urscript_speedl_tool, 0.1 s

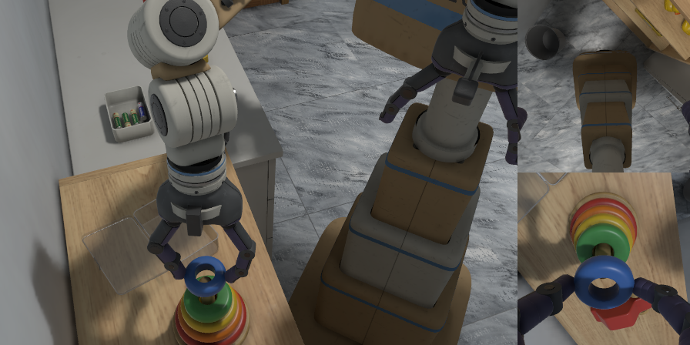R -65 572 311, -1 98 -20, 100 0 -7, 46, tips 0 -31 146, 0 31 146. L 224 447 424, 0 100 0, -90 0 44, 126, tips 0 75 146, 0 -74 147. Camera 721, 0 78 63, 100 0 0

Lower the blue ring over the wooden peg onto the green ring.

speedl(in_tool([0.012, -0.002, 0.074, 0.00, 0.00, 0.00]), a=5) # right
rq_move(193) # right
set_thumb([0.000, 0.000, 0.000]) # right
set_index([0.000, 0.000, 0.000]) # right
speedl(in_tool([0.000, 0.000, 0.000, 0.00, 0.00, 0.00]), a=5) # left
rq_move(0) # left
set_thumb([0.000, 0.000, 0.000]) # left
set_index([0.000, 0.000, 0.000]) # left
